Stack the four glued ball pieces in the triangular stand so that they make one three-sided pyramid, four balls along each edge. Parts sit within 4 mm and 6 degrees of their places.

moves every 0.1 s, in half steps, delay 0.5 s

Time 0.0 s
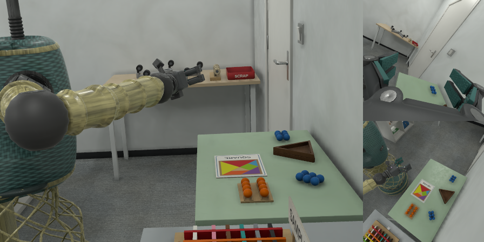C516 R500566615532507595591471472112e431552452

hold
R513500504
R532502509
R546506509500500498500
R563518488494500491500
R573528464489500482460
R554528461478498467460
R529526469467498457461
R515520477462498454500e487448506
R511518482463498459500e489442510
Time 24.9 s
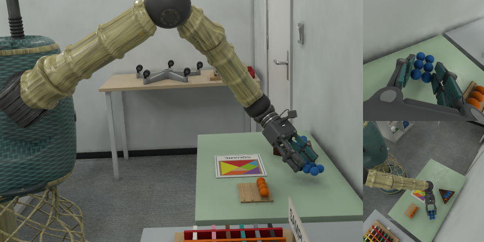C516 R586620568551563441419510442050e490503541

R505486556549550468500
R509492553557550476500
R509496553561550486500e508526476
R509496557560552492500e510532476
R509496557556554497500e514534484
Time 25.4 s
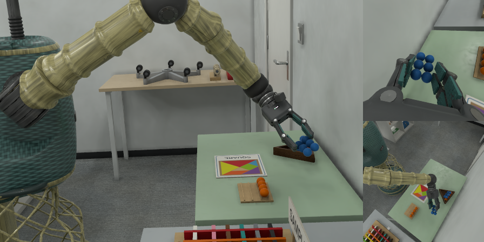C516 R586610580550564441419558495050e491503542

R510500559555556501500e515534491
R510500561551560504500e518538499
R510502561548562506500e519540505
R512506561544562511500e520540511
R514508561541562514500e521540517
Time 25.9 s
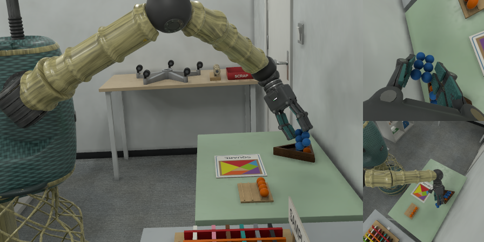C516 R588608595536584459444554563050e494511538

R513512557534558513500e522538521
R509522545522538509500
R507528531509518505500
R503520516504506501500
hold
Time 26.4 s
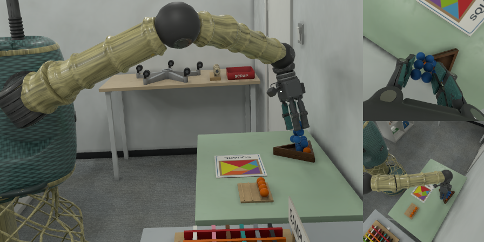C516 R592608612514598487492514599050e499521541

R498498500500500500500
hold
R500502502
R500510500
R500520500
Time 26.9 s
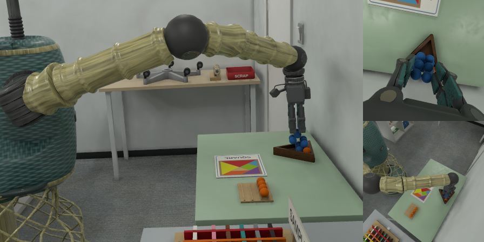C516 R594614621506600499517500599050e502526545

R500524502
R500522502
R500514500500500498500
R500510500
hold
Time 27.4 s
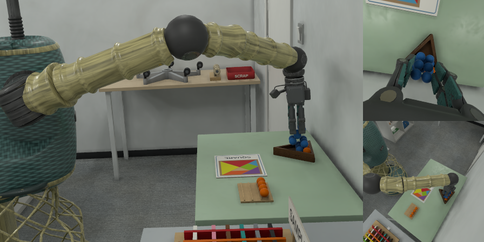C516 R594615621506600499517500599050e503527546

hold
hold
R500500500500500500510
hold
hold
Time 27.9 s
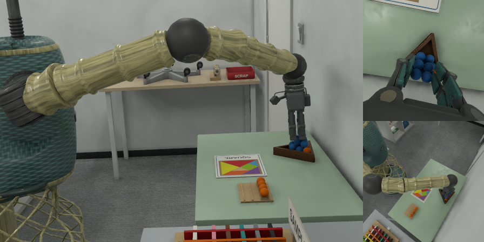C516 R594620621506600499517500599050e503528546

hold
R498494500
R496476499e496494490
R490454491498498500476e491482485
R475448470488486502500e483464481
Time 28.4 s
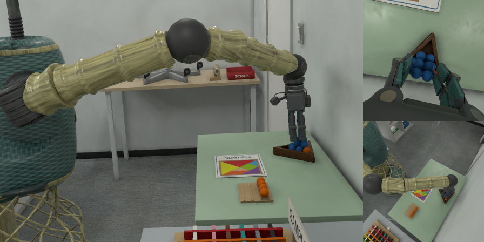C516 R594620621506600499517500599060e503529546

R459452448476472504500e478456477
R451468437467460509500
R451482435460452515500
R451492435457448519500
R451496437457448523500e491476508
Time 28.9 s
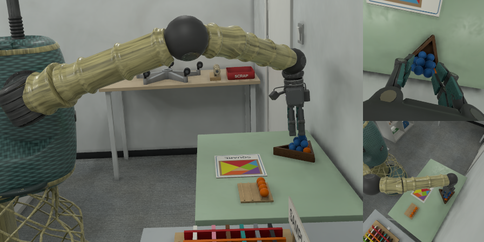C516 R591612617506600495512504599036e501524543

R453498437458450527500e495484509
R455500436457452531500e496484513
R455502436457454535500e496486515
R455504438460456539500e498490512
R455508436468456542500e495492497
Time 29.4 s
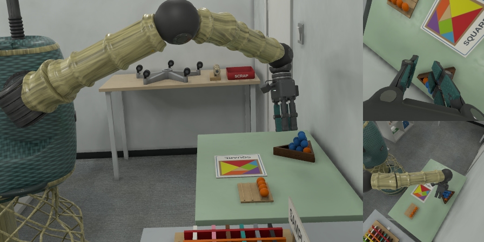C516 R578607600502593462467536587036e497514541

R454510430477454544500e490494475
R454516427487454547500e484498452
R456522428496456547500e482502438
R460528432500458547500e482506438
R466530441501464540500e485510444
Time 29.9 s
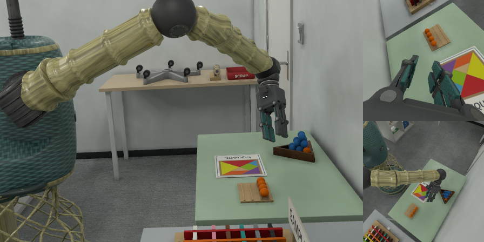C516 R566608583498574432422541547036e495511542

R474532456500478524500
R483532468500492510500
R492520485501498504500
R497506496
hold
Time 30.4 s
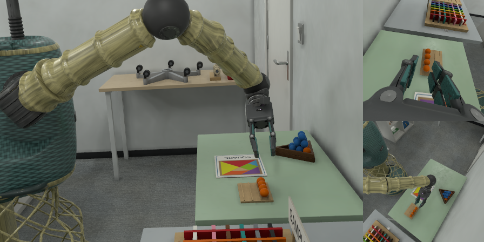C516 R555615564498569428400505508036e490512527

hold
R499514496
R498530488
R499538484e507524493
R500538486e507524491
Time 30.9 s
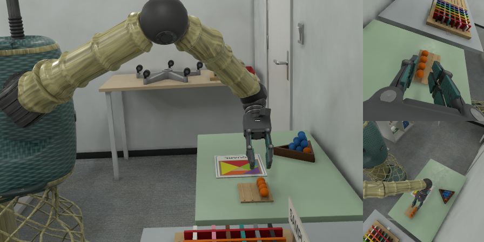C516 R552619559497569428400500503036e490513523

R498530490e507520495
R499520494
R498510498
R498504500
hold
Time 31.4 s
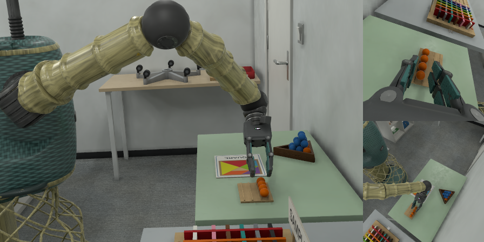C516 R552626556497569428400500504036e491516523

R500498500500500498464
hold
hold
hold
hold
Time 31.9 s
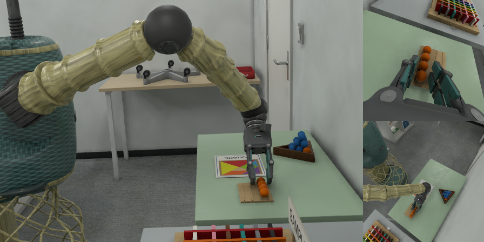C516 R552630555497569428400500504036e492519522

hold
R500472502
R501442506500502498500
R507416517500512488500e482462501
R513406532498524476500e486462512
R526416550498536464500e498466539
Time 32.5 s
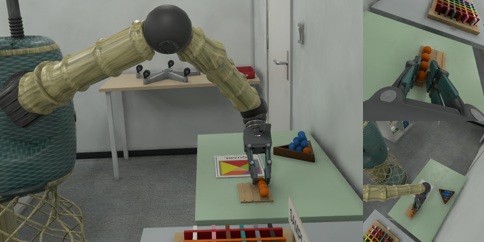C516 R552630555498569428400501504024e492519522

R535434567497544456500e512474561
R541452580499546454500e520486574
R544466584500546453500e523494577
R546476584511544454500e518500558
R547482579523542454500e511502531
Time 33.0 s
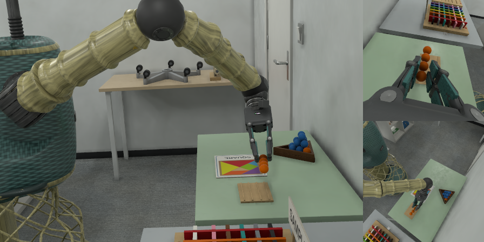C516 R556609562498570428404518520024e488509525

R545490574535540456500e505506505
R544496572542538457500e502510488
R544500572546540462500
R545502574547542466500
R547506575548544472500
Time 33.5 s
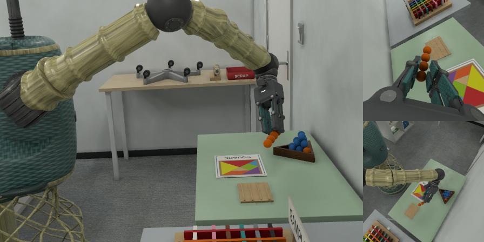C516 R567600582498574433433549556024e493507540

R547510575551546475500e512532484
R546516573549544480500e514538484
R545524566542540485500e515538493
R535532551527526492500e515534506
R522536535513510496500
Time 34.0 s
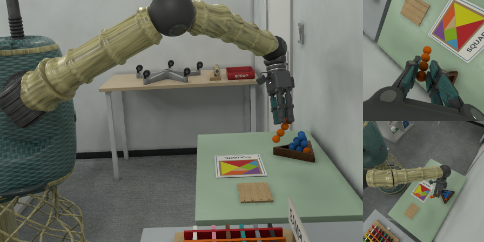C516 R581600605508595469485532594024e495511541

R509524517
R501508504502500498500
hold
hold
R500510502500500502500
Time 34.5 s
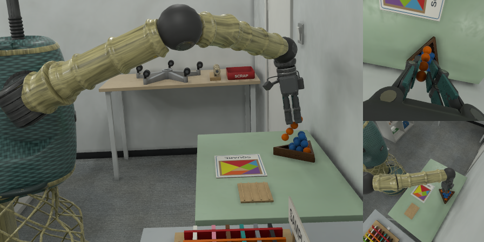C516 R591607621514599496516502599024e499521542

R502520502
R502526502498498502500
R502524502
R500518502
R500510500
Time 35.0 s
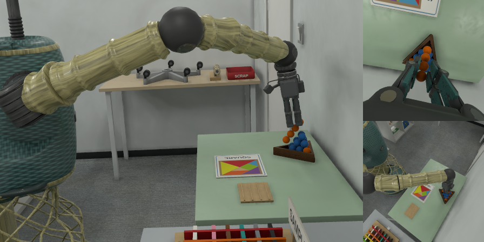C516 R591609621514599497516501599024e500521542

R500504500
hold
hold
hold
R500498500500500500510
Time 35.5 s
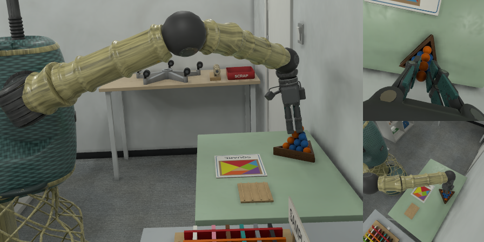C516 R592615621513599496516502599024e501524544

R500498500500500500509
hold
R498500502
R498486502e499500496
R498462502e495488495
R492442501498500490537e484464488
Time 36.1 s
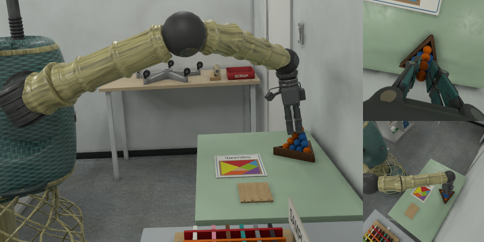C516 R592615621513599496516502599034e501524544

R484434503495500470500e468436477
R476436504493500457500e457422475
R470440505493500455500e455420483
R472454505494500461500e460432490
R478464504495500470500e471452497
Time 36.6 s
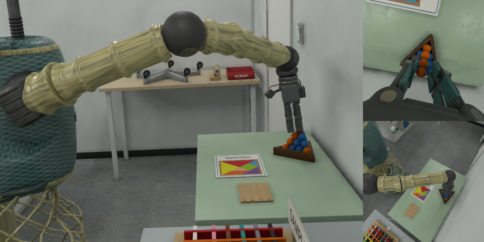C516 R592611621513599497516501599033e501523543

R484478503497500484500
R494490501497500494500
hold
hold
hold
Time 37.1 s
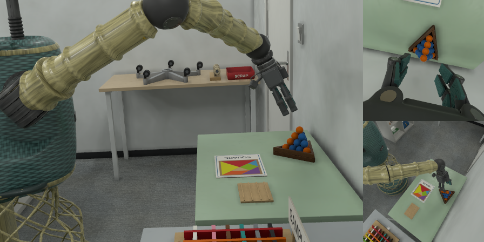C516 R585594622549587491516501599070e489502538

hold
hold
hold
hold
hold
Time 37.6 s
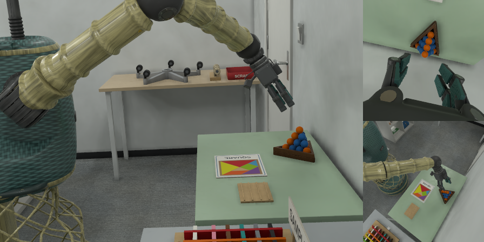C516 R584592623553584490516502599070e488500538

hold
hold
hold
hold
hold
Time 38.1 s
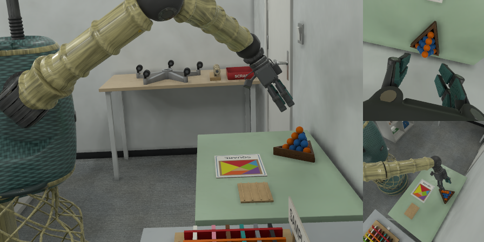C516 R584592623553584490516502599070e488500538

hold
hold
hold
hold
hold
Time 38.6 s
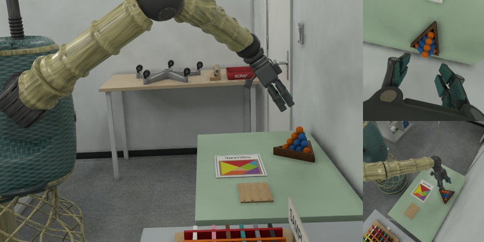C516 R584592623553584490516502599070e488500538

done
